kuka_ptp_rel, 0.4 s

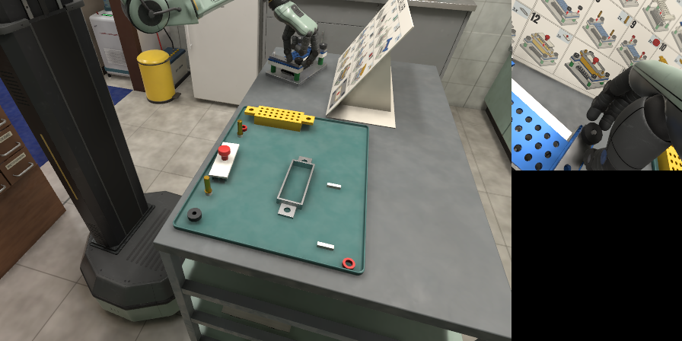R joints -49 12 94 -30 -84 54, 507 352 969, -1 0 -100, 99 -13 -1, 34, tips 12 29 147, 30 83 150, 7 81 149, -13 50 72. Torso joints 817. Camera 704 -603 1370, -24 69 -68, 94 34 1

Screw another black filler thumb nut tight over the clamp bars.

PTP_REL {A1 -0.08, A2 0.08, A3 -0.15, A4 -0.06, A5 0.00, A6 0.07}
GRIP(39.6)
SET_thumb({thumb_x 8.4, thumb_y 1.1, thumb_z 0.3})
SET_index({index_x 0.7, index_y -2.3, index_z -0.2})
SET_middle({middle_x 0.2, middle_y -2.1, middle_z -0.1})
SET_ring({ring_x 0.0, ring_y -1.1, ring_z 6.1})
